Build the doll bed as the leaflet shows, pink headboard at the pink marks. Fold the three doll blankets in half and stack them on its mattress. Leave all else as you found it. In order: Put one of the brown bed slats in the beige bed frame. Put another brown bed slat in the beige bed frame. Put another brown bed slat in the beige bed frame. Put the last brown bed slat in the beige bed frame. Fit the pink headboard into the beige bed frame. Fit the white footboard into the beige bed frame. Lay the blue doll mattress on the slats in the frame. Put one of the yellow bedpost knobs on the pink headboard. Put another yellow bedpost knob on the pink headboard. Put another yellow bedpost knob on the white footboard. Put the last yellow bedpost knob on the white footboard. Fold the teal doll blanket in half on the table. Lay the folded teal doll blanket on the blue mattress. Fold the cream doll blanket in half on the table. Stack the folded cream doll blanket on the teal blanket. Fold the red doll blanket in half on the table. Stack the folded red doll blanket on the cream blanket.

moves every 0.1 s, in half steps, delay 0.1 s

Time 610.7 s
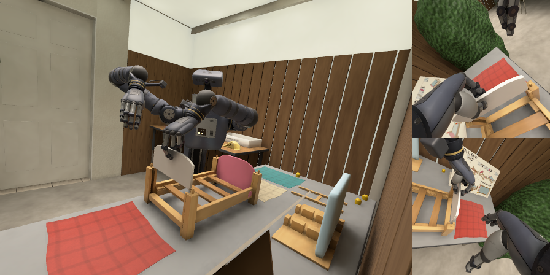C509 R436526429500600500522500403096t515488623i521606624m504606625r487607622l472604602e377478514 L476544399497600498572504569002t514464624i523447625m506447625r490457556l478458551e552508471

hold
hold
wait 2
L500500500502498500500
L500502500
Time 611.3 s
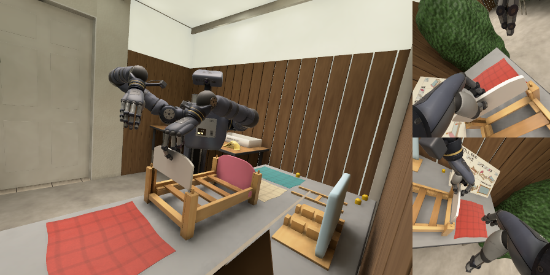C509 R436526429500600500522500403096t515488623i521606624m504606625r487607622l472604602e377478514 L476544399496600499572504570002t514464624i523447625m506447625r490457556l478458551e552508471

L500506500500500500500
L500508500
L500508500
L500508500
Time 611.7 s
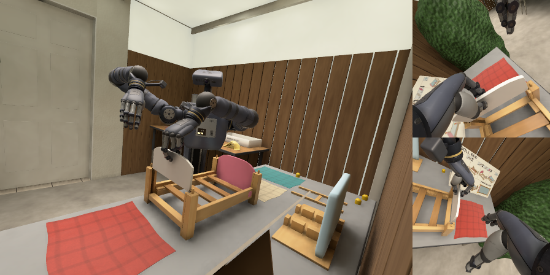C509 R436526429500600500522500403096t515488623i521606624m504606625r487607622l472604602e377478514 L476545399496600499572504570002t514464624i523447625m506447625r490457556l478458551e552509471

L500508500
hold
hold
hold
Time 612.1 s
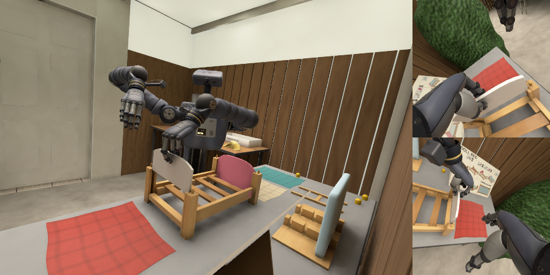C509 R436526429500600500522500403096t515488623i521606624m504606625r487607622l472604602e377478514 L475547399496600499572504570002t514464624i523447625m506447625r490457556l478458551e552509470

L500504500
L500508500
L500512500
L500516500
L500522502
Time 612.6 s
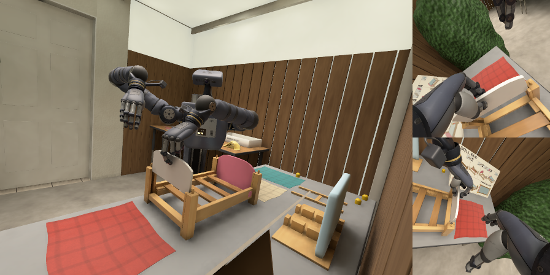C509 R436526429500600500522500403096t515488623i521606624m504606625r487607622l472604602e377478514 L476549398496600499572504570002t514464624i523447625m506447625r490457556l478458551e552511470

L500526502
L500528500
L500526500
L500526500
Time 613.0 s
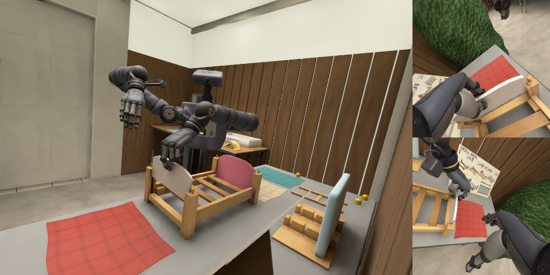C509 R436526429500600500522500403096t515488623i521606624m504606625r487607622l472604602e377478514 L476555398496600499572504570002t514464624i523447625m506447625r490457556l478458551e553514470

L500528500
L500528500
L500528500e504510502
L500528502e506508501
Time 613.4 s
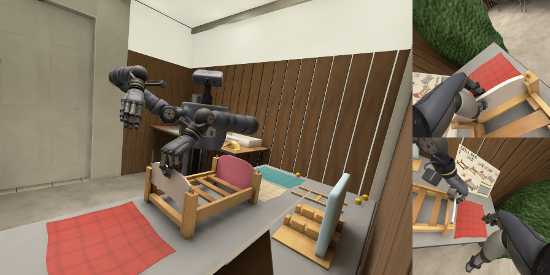C509 R436526429500600500522500403096t515488623i521606624m504606625r487607622l472604602e377478514 L475561398496600499572504570002t514464624i523447625m506447625r490457556l478458551e553517470

L502526502e502510498
L502526500
L500524498
L500520500
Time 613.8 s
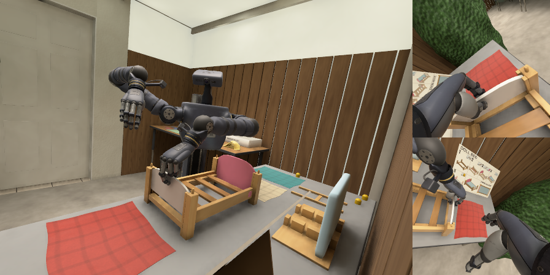C509 R436526429500600500522500403096t515488623i521606624m504606625r487607622l472604602e377478514 L476567399496600499572504570002t514464624i523447625m506447625r490457556l478458551e554520470

L500516500
L500510500
L500506500
hold
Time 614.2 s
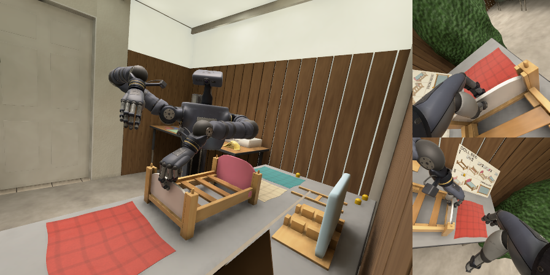C509 R436526429500600500522500403096t515488623i521606624m504606625r487607622l472604602e377478514 L476570398496600499572504570002t514464624i523447625m506447625r490457556l478458551e554522470

hold
L500504500t502480492i498511495m499510494
Lt501500500i500501500m500501500
Lt500501500i500498500m500499500
Lt500502500i500497500m501497500
Lt500503500i500496500m500496500
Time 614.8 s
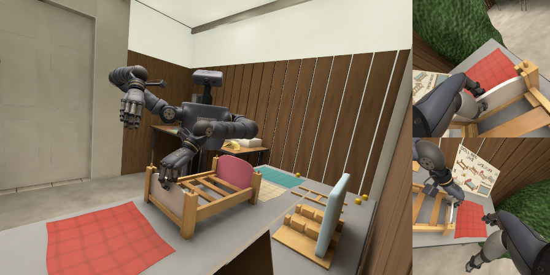C509 R436526429500600500522500403096t515488623i521606624m504606625r487607622l472604602e377478514 L476570398496600498572504570006t514466624i523446626m505445625r490457556l478458551e554522470

Lt500507500i500490500m500491500r500501502l500501501
Lt501508500i500489500m500489500r501504503l500500503
Lt501505500r500501505l500501504
Lr500501503l501503504
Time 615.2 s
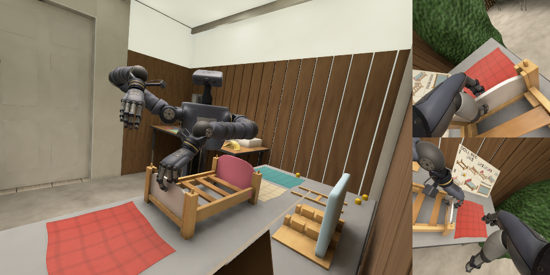C509 R436526429500600500522500403096t515488623i521606624m504606625r487607622l472604602e377478514 L476570398496600499572504570023t514473624i523435625m506435625r490459558l478459553e554522470

Lm501499500r500499505l501502505
hold
Lr500499503
Lr500500502l500500502
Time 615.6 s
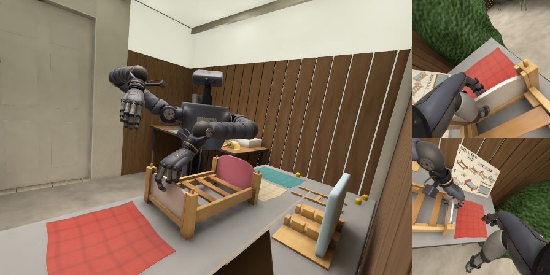C509 R436526429500600500522500403096t515488623i521606624m504606625r487607622l472604602e377478514 L476570398496600499572504570027t515474624i523433625m507433625r490459564l479461558e554522470

hold
Lr500501501
L500492502t500509500i500491500m500491500r500501501
L500482502t500513500i500487500m500487500
L500466500
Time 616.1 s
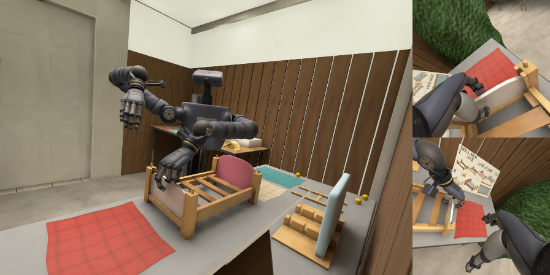C509 R436526429500600500522500403096t515488623i521606624m504606625r487607622l472604602e377478514 L475569399496600499572504570041t515481624i524425626m507425625r490460566l478461560e554521470

L500452500
L502438500i500498500
L504426500e500458504
L518418502500494502500e514450502
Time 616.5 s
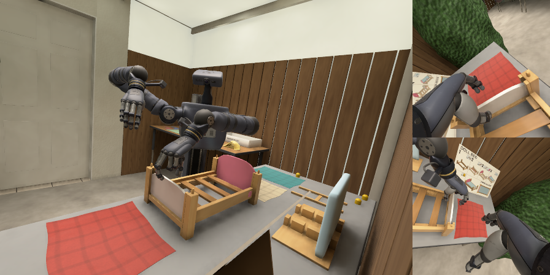C509 R436526429500600500522500403096t515488623i521606624m504606625r487607622l472604602e377478514 L476556398496600498572504570052t515487624i524420625m507420625r490460566l478461560e554514470

L539420504500488504500e541454505
L565436505501480508500e571466506
L585458504503474510500e590474512
L597476505503472512500e599482517
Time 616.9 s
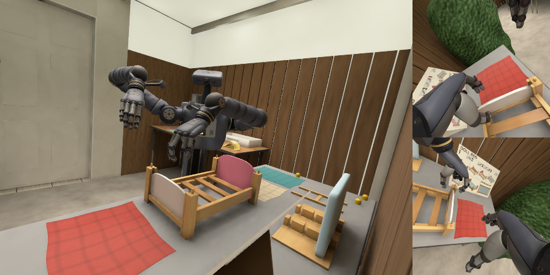C509 R435526429500600500522500403096t515488623i521606624m504606625r487607622l472604602e377478514 L489542399491600498561507579053t515487624i524420625m507420625r490460566l478461560e568506472

L597486507503470512500
L597486507503470512500
L598488509503470512500
L600488509503470510500
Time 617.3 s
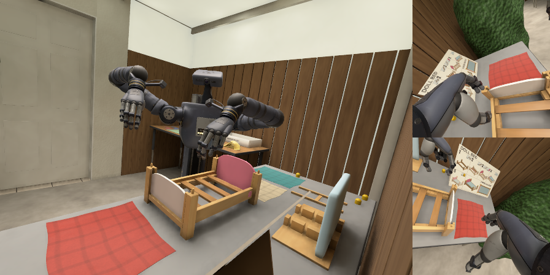C509 R436526429500600500522500403096t515488623i521606624m504606625r487607622l472604602e377478514 L510539401482598497540510591053t515487624i524420625m507420625r490460566l478461560e588504477

L599490507503470510500e575492540
L599490507503472512500e571492542
L597488507503472512500
L597488507503470510500
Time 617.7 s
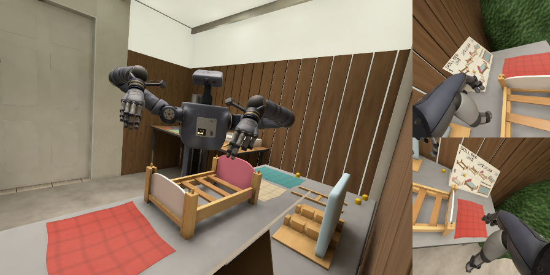C509 R436526429500600500522500403096t515488623i521606624m504606625r487607622l472604602e377478514 L531536402475597494518511598053t515487624i524420625m507420625r490460566l478461560e604504486

L599488507503470510500
L599488507501470512500
L598490509501470512500e550500549
L598490509503470510500e544494549
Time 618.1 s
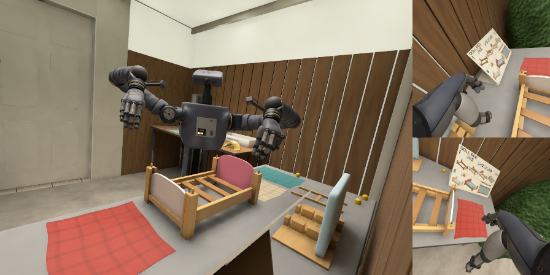C509 R436526429500600500522500403096t515488623i521606624m504606625r487607622l472604602e377478514 L553534404468594488494510599053t515487624i524420625m507420625r490460566l478461560e616505497

L598488509503470510500
L597490507503470512500
L597490507503470512500
L597490507503470510500
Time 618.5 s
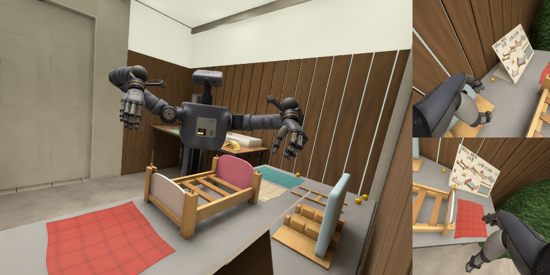C509 R436526429500600500522500403096t515488623i521606624m504606625r487607622l472604602e377478514 L574531406464591482471507595053t515487624i524420625m507420625r490460566l478461560e624506506

L599490507501470510500
L599494505501470512500e522502538
L599498501501470512500e518500532
L596506493499470512500
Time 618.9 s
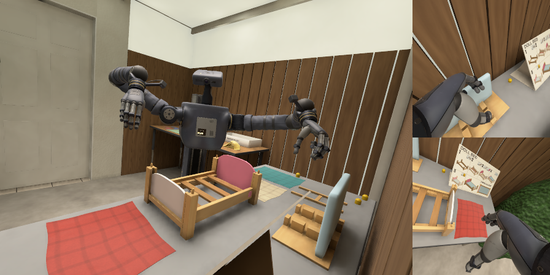C509 R436526429500600500522500403096t515488623i521606624m504606625r487607622l472604602e378478514 L596530406461588475449502586053t515487624i524420625m507420625r490460566l478461560e629506514

L593516485497472512500
L584526478495474511500
L571532474493478509500
L555532474493484507500
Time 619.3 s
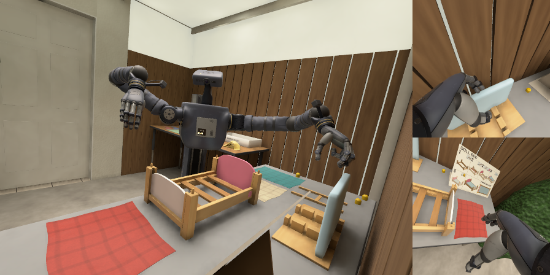C509 R436526429500600500522500403096t515488623i521606624m504606625r487607622l472604602e378478514 L614534402459584464434500575053t515487624i524420625m507420625r490460566l478461560e631511516

L542528477494488505500
L530522482496490504500
L521514488496492502500
L513508492
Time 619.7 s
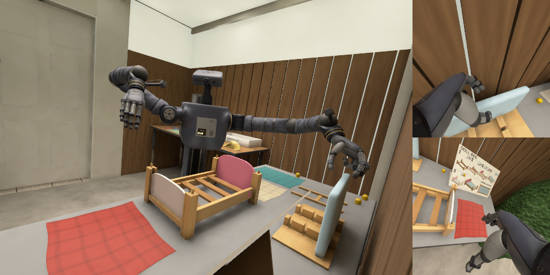C509 R436526429500600500522500403096t515488623i521606624m504606625r487607622l472604602e378478514 L621539397459581458428500570053t515487624i524420625m507420625r490460566l478461560e630513515

hold
hold
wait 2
L500504500
L498510498
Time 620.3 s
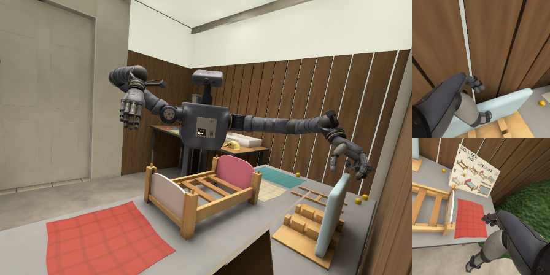C509 R436526429500600500522500403096t515488623i521606624m504606625r487607622l472604602e378478514 L622540397459581458428500569053t515487624i524420625m507420625r490460566l478461560e630514514

L496518496e500502498
L493524495e498500498
L493532495
L493532495
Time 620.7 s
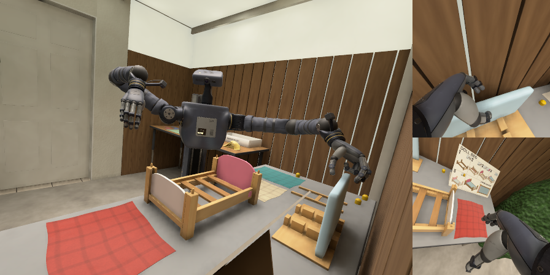C509 R436526429500600500522500403096t515488623i521606624m504606625r487607622l472604602e378479514 L621544396459581458428500569053t515487624i524420625m507420625r490460566l478461560e630515514

L493528495
L494524497
L496516498
L496518498
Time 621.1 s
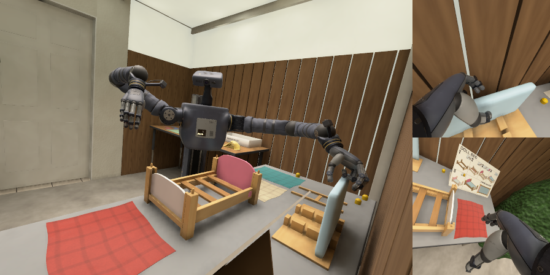C509 R436526429500600500522500403096t515488623i521606624m504606625r487607622l472604602e378479514 L620549395460581458428501569053t515487624i524420625m507420625r490460566l479461560e630516513

hold
hold
hold
hold
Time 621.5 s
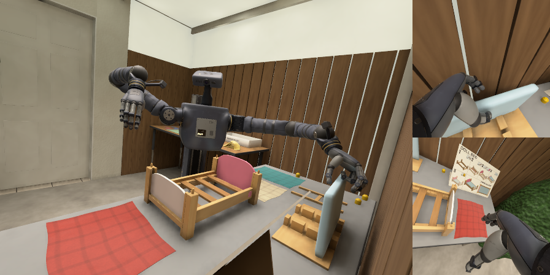C509 R436526429500600500522500403096t515488623i521606624m504606625r487607622l472604602e378479514 L620550395460581458428500569053t515487624i524420625m507420625r490460566l479461560e630517513

Lt500495500i500504500m500504500
Lt500494500i500505500m500505500
Li500505500m500505500
Lt500496500i500505500m500505500
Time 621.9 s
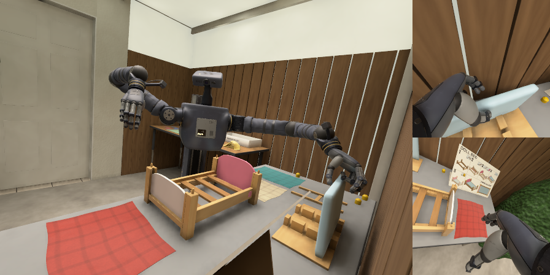C509 R436526429500600500522500403096t515488623i521606624m504606625r487607622l472604602e378479514 L619551395460581458428500569044t515483624i524424626m507424625r490460566l479461560e630517513

Lt500501500i500505500m500505500
Li500505500m500505500
Li500506500m500505500
Li500505500m500505500
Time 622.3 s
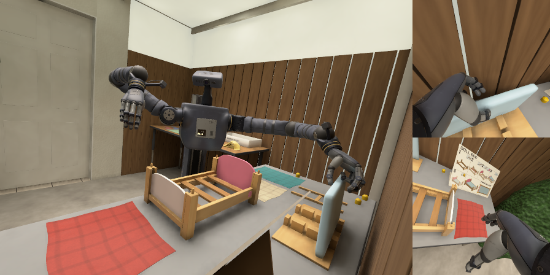C509 R436526429500600500522500403096t515488623i521606624m504606625r487607622l472604602e378479514 L619551395459581458428500569039t515483624i524430626m507430625r490460566l479461560e630517513

Li500506500m500505500
Li500506500m500505500
Li500506500m500505500
Li500506500m500505500
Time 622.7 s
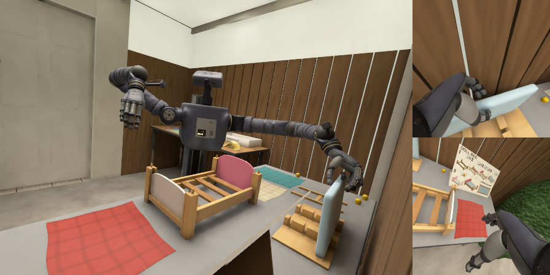C509 R436526429500600500522500403096t515488623i521606624m504606625r487607622l472604602e378479514 L619551395459581458428500569032t515483624i524437626m507436625r490460566l479461560e630517513

Li500506500m500505500
Li500506500m500505500
Li500506499m500505500
Li500506499m500505500
